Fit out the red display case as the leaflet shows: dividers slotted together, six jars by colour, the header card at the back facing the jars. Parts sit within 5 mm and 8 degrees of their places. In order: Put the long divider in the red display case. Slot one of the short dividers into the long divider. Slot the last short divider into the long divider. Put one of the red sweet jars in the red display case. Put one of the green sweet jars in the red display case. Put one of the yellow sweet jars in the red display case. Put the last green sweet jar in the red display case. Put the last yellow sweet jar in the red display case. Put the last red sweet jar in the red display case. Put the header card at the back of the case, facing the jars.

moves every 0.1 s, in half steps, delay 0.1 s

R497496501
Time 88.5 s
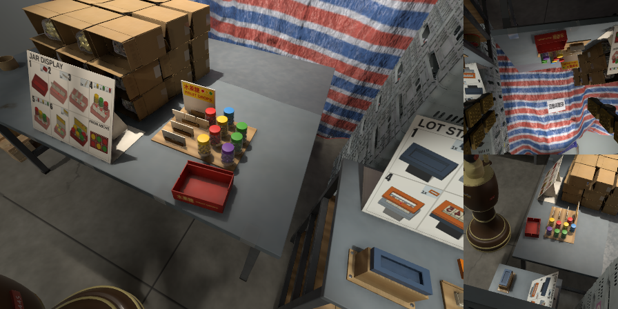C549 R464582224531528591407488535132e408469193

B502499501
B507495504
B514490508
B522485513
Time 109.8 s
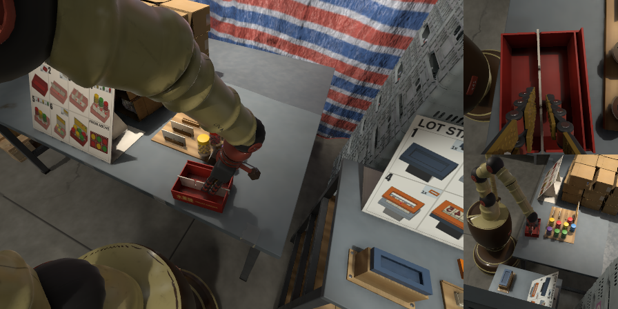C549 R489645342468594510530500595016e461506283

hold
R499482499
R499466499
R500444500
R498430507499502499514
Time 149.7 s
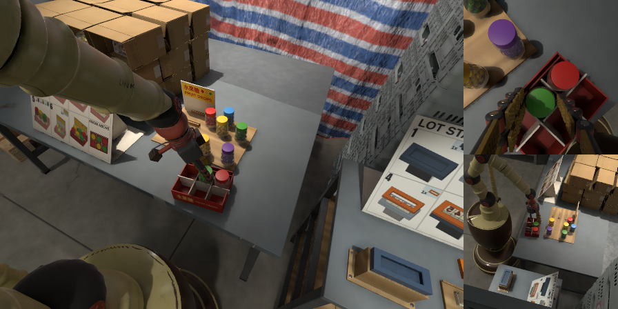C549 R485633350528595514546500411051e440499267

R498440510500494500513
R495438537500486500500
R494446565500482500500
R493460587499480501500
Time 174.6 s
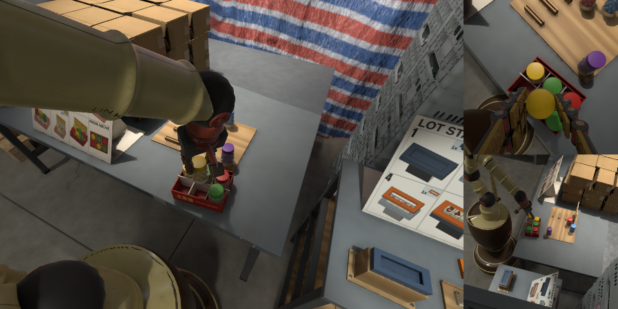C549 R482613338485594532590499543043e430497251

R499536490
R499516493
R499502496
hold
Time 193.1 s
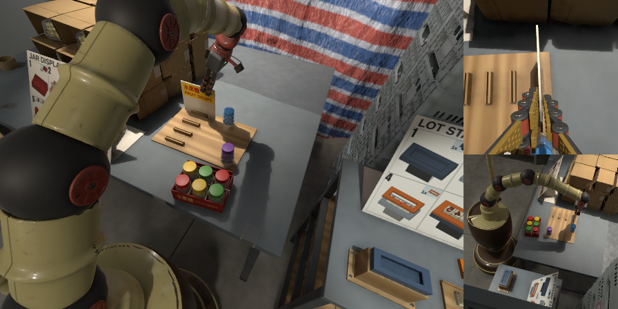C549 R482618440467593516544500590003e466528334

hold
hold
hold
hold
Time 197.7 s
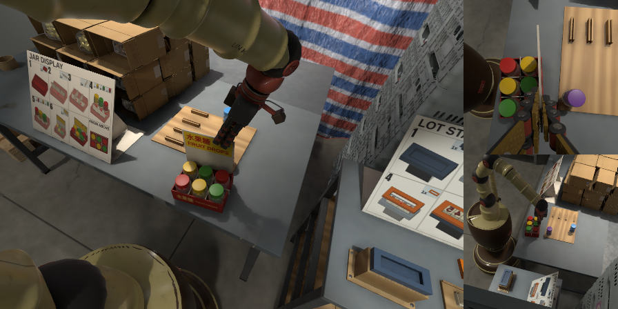C549 R498605354465593511531500595002e456499278

R500508500
R500512497
R500518497
R500524497
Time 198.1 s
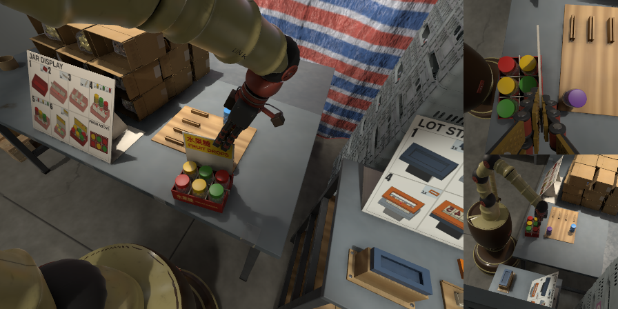C549 R498608354465593511531500595002e457500279

R500530497
R499534496
R499532496
R499528499
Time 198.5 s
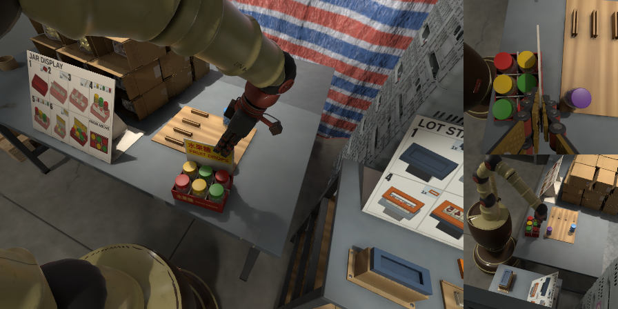C549 R498615354464593511531500595002e459501281

R499522499
R499516499
R500506497
R500502497
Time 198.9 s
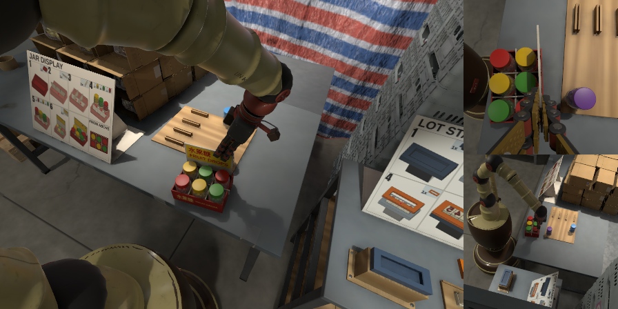C549 R498619354465593511531500595002e460502282

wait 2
R500502497500502500510
hold
R500502497
hold
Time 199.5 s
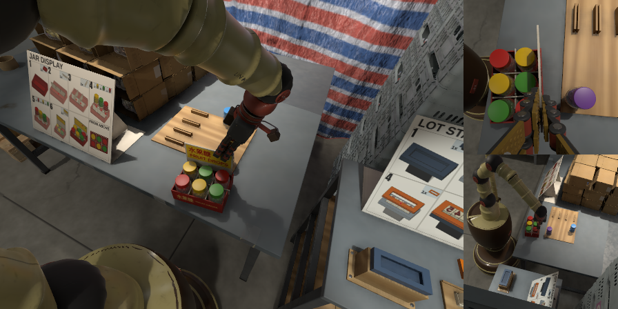C549 R498619354465593512531500595002e460502282

hold
hold
hold
hold
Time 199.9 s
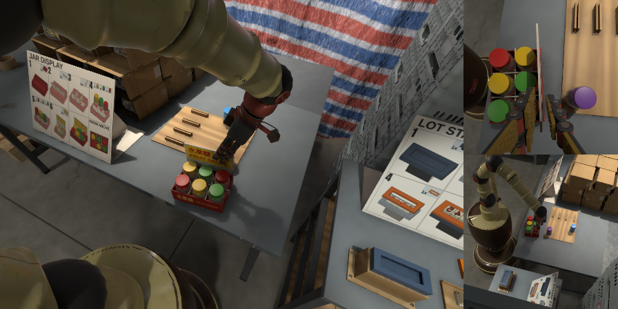C549 R498620354465593512532500595016e460502282

R506484497500500500540
R512466495500500500540
R519444491500500500540
R521428484500498500540
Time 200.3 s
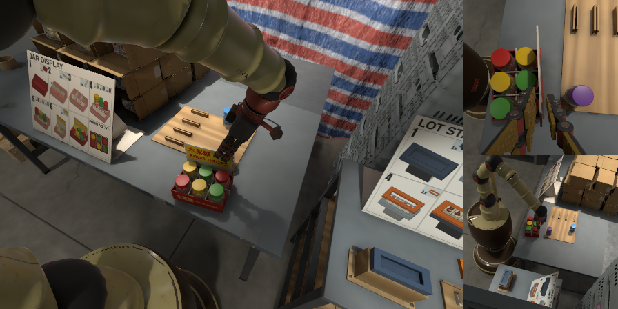C549 R500616354465593512532500595016e460502282

R521416473500498500540
R518412463500500500540
R511416458500500500540
R506426459500500500540
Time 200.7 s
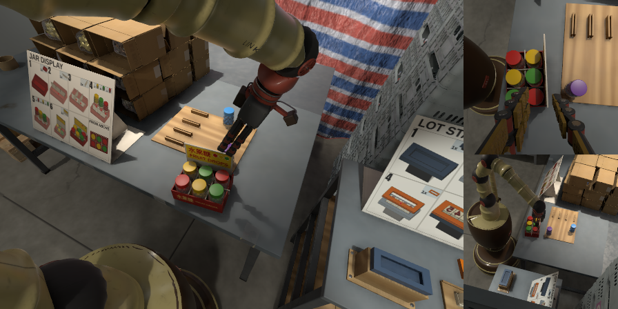C549 R504599348465593512531500595041e456498276

R503446468500500500540
R501464477499500501540
R499482487499498501540
R500494494499500501540
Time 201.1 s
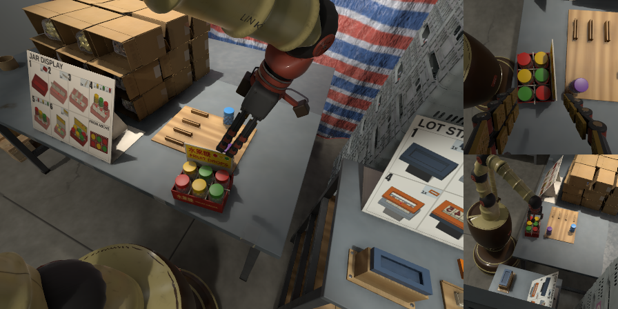C549 R504590342465593512531500595077e452496271

R500498497500500500540
R499498499500500500540
R499496499500500500533
hold
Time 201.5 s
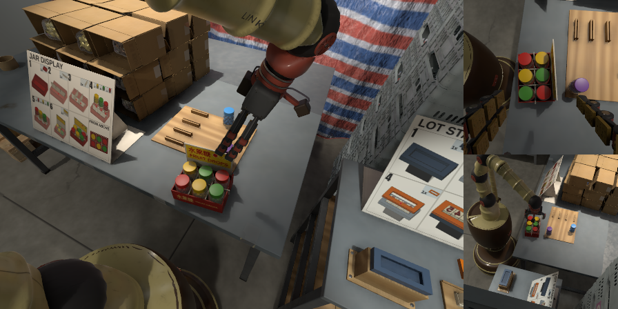C549 R504590342465593512531500595112e452496271

hold
hold
hold
hold
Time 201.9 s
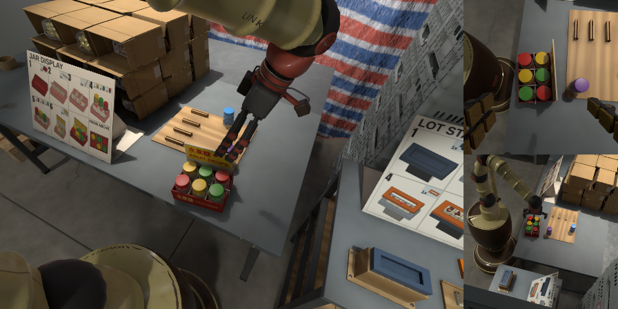C549 R504590342465593511531500595132e452496271

hold
hold
hold
hold
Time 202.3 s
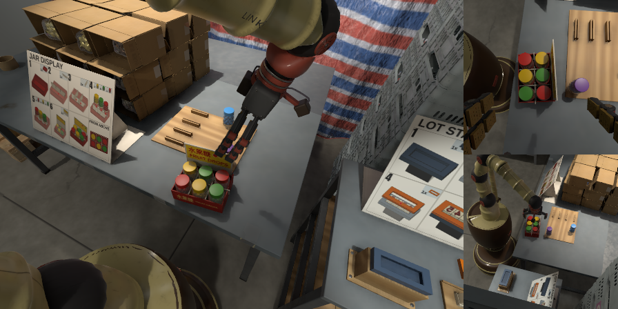C549 R504590342465593511531500595132e452496271

hold
hold
hold
hold
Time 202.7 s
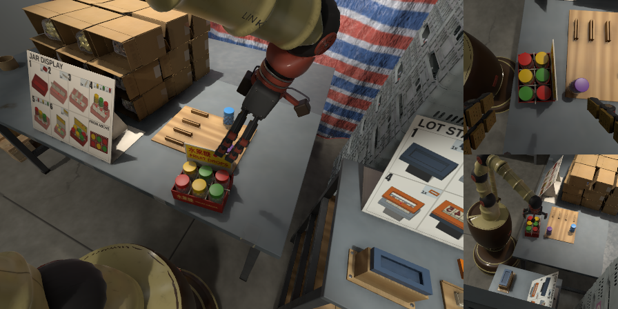C549 R504590342465593511531500595132e452496271

done
